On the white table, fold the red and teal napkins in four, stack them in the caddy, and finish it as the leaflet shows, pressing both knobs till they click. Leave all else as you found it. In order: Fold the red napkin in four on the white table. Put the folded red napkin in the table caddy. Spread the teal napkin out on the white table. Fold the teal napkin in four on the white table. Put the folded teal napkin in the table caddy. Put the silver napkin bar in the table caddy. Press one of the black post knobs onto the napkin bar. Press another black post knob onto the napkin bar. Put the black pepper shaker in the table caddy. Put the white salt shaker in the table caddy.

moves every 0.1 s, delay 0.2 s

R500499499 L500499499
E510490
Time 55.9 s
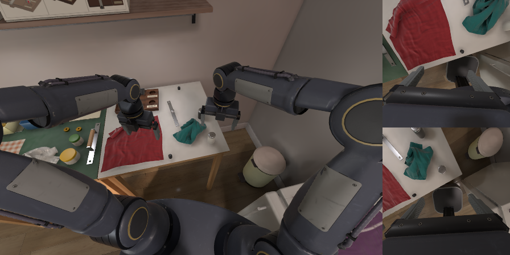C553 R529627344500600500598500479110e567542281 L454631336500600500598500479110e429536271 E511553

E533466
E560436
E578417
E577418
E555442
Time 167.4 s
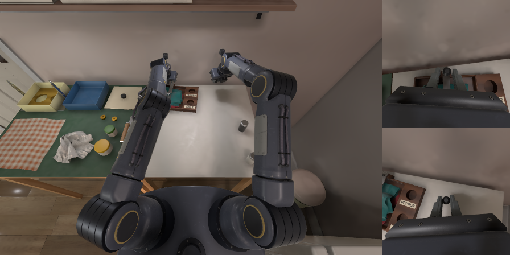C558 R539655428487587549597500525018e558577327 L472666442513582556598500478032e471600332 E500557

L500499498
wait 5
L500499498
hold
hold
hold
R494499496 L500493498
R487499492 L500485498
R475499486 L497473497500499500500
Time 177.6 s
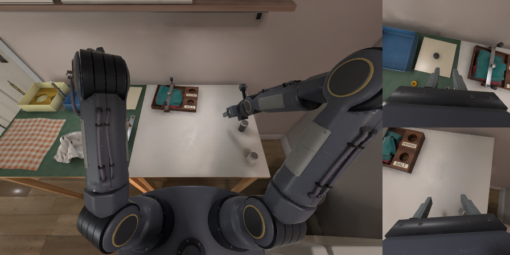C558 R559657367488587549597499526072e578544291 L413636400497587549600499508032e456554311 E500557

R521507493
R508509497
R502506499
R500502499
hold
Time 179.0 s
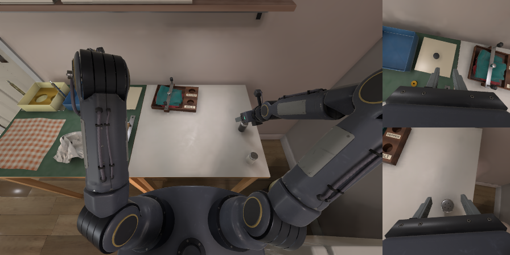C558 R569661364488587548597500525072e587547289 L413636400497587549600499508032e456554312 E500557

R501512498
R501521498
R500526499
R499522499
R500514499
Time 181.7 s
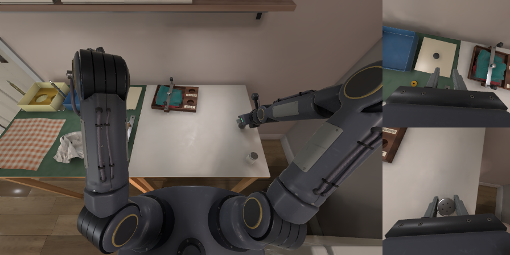C558 R565664368488586549597500525038e583549295 L413636400497587549600499508032e456554312 E500557

R461497538
R461498538
R461498538
R461498538
R461498538
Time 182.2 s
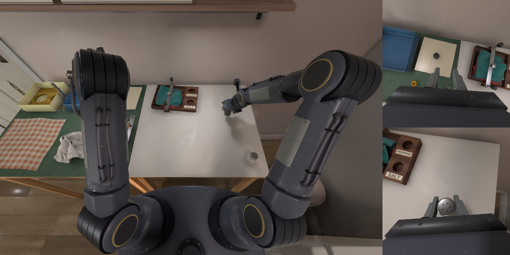C558 R547663387488587548597500525038e566554309 L413636400497587549600499508032e456554311 E500557

R461498538
R461497538
R461498538e477530522
R462498538
R462498538
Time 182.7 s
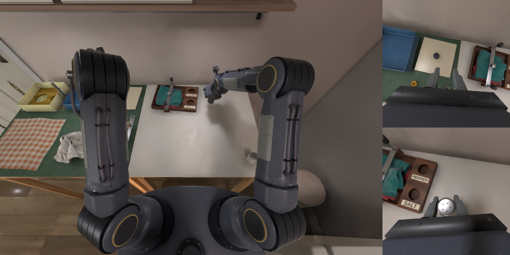C558 R525662409488587548597500525038e551566321 L413636400497587549600499508032e457554311 E500557

R462497537 L500499499
R466497534
R474498528
R484501517
R494504506
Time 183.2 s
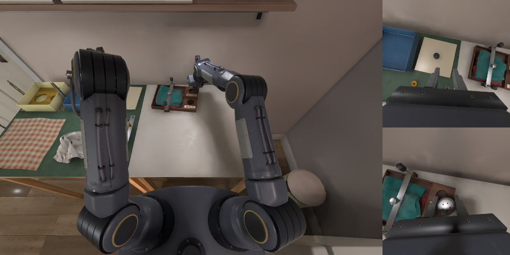C558 R506662428488587548597499525038e537588330 L413636400497587549600499508032e457554311 E500557

R499502501
R501500500
hold
hold
hold
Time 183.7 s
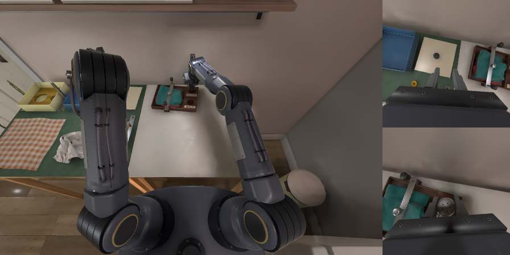C558 R503663432488587549597500525038e535593331 L413636400497587549600499508032e457554311 E500557

hold
R501498498
hold
R501498499
hold
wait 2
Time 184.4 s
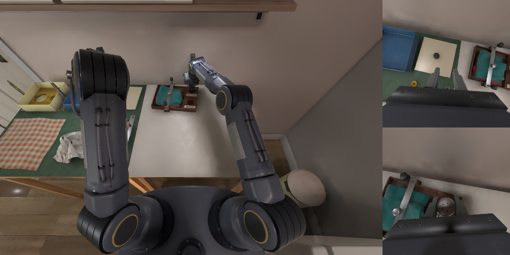C558 R503663432488587549597499525038e536593331 L413636400497587549600499508032e457554311 E500557

R501502497
R501506496
R501508497
R501510497
R501510498
R501509499
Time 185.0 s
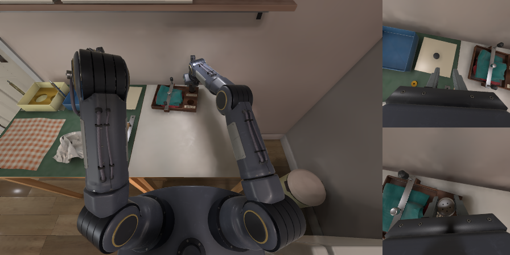C558 R503666431488587549597499525038e536593331 L413636400497587549600499508032e457554311 E500557

R501508499
R501507498
R501504498
hold
hold
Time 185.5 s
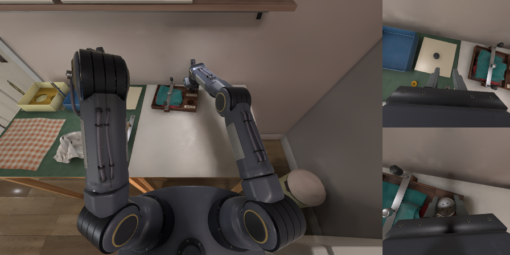C558 R504671431488587549597500525038e536595332 L413636400497587549600499508032e457554311 E500557

R501500499500500500514
hold
hold
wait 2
R500499499
hold
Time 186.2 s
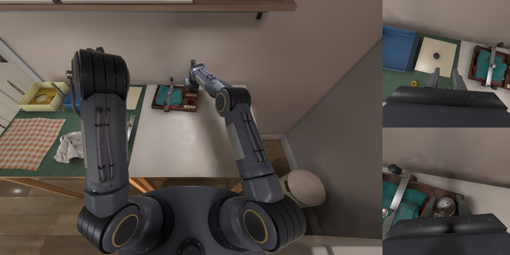C558 R504672431488587548597500525052e536596332 L413636400497587549600499508032e457554311 E500557

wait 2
R501492499500500500521
R501485499
R501474498
R503468494500499500500
R509467483500495500500
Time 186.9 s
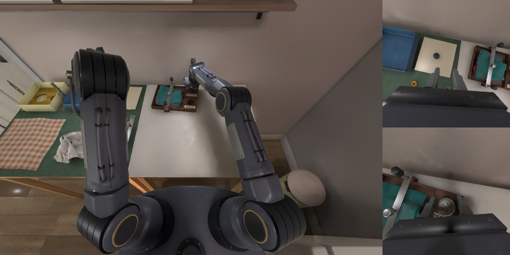C558 R504666431488587548597499525064e536592331 L413636400497587549600499508032e457554311 E500557

R516476470500490500500
R523485460500487500500
R526494455500485500500
R527498452499484500500
R527500451499483500500
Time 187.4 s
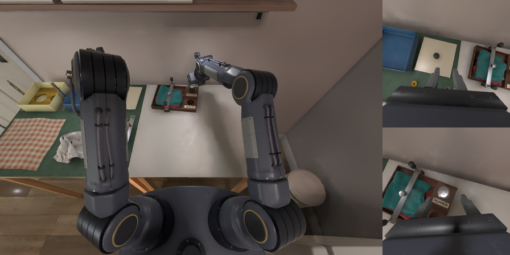C558 R511655418481586547592499540073e551569323 L413636400497587549600499508032e457554311 E500557

R526500452499483501500
R527500451499483501500
R527500452500483500500
R527500451500482500500
R526500452499483500500
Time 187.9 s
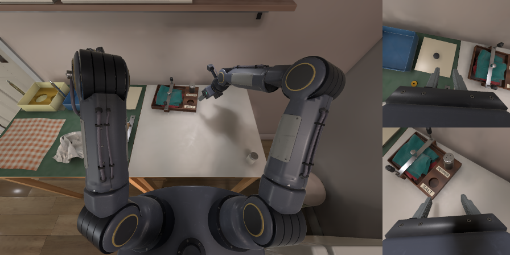C558 R525655391467586538575500566073e577559310 L413636400497587549600499508032e456554311 E500557

R527500451499483500500
R528500450499482500500
R528500451499482500500
R528500450499482500500
R527500451499483500500
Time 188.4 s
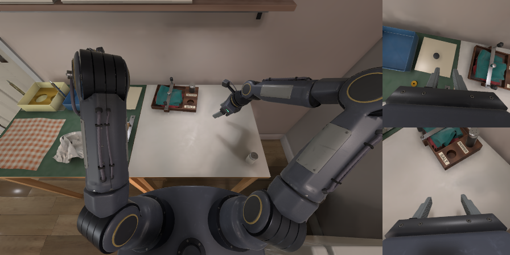C558 R541655363456587524547499588073e597557293 L413636400497587549600499508032e456554311 E500557

R528500451499483500500
R528500451499483501500
R528500452499483501500
R528500451500483500500
R528500451500484500500
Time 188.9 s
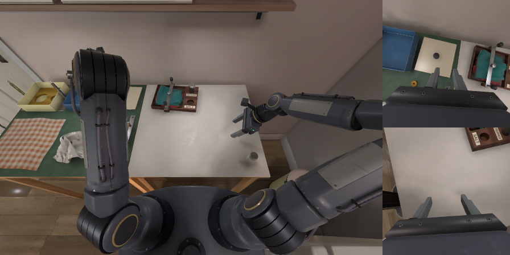C558 R554655339451587510520500598073e607555275 L413636400497587549600499508032e456554312 E500557

R526501454499485500500
R520505465499488500500e504499482
R514510476500492500500e507504491
R507513487500496500500e508507499
R502513495
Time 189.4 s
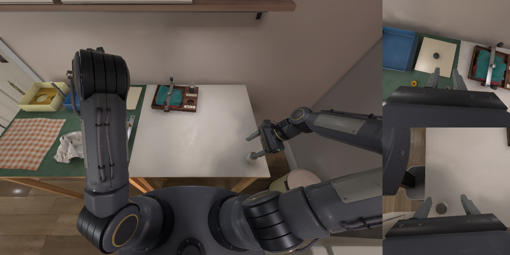C558 R567657317450587497494500600073e609553262 L413636400497587549600499508032e456554312 E500557

R500508499
hold
hold
hold
hold
R499500500
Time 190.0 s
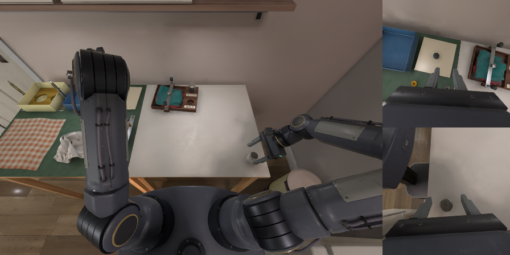C558 R568661315450587496492500600073e611555263 L413636400497587549600499508032e456554312 E500557

hold
hold
R499499499
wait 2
R500505498
R500512496
R500520497
R500525499
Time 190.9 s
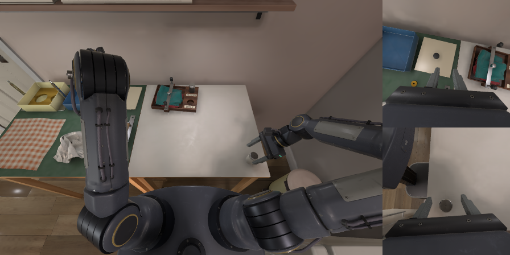C558 R568663314450587496492500600073e612557264 L413636400497587549600499508032e456554312 E500557

R500521500
R499514499
hold
R500501499
hold
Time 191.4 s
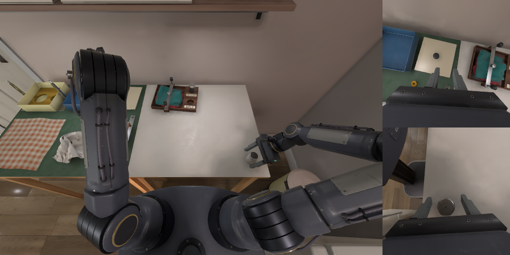C558 R568673314450586496492500600073e617563269 L413636400497587549600500508032e456554312 E500557

R500500499500500500460
R499499499500500500460
R499499499501500499460
R499499499501500499460
R500499499500500500460
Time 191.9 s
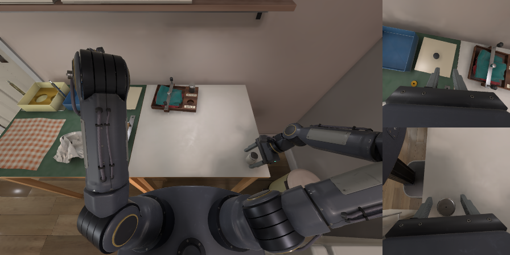C558 R568673314450587496492500600056e616563269 L413636400497587549600500508032e456554312 E500557

R500499500500500500460
hold
hold
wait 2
R500493499
R499486499
